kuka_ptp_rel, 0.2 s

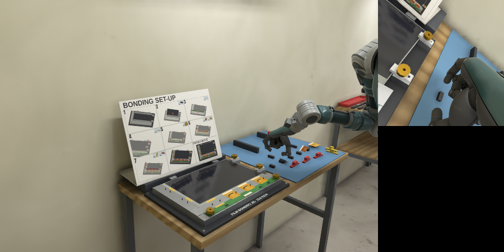R joints -37 26 14 140 -3 -85 61, 280 -339 84, 0 0 -100, 63 -78 0, 29, tips 16 17 107, 16 78 108, 6 43 74, -10 40 66, -22 39 60. Torso joints 784. Base. Camera 693 796 565, -5 -95 -30, -100 5 1

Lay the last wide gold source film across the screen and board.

PTP_REL {A1 -9.98, A2 -0.22, A3 9.34, A4 -0.05, A5 5.85, A6 8.51, A7 -1.12}
GRIP(28.8)
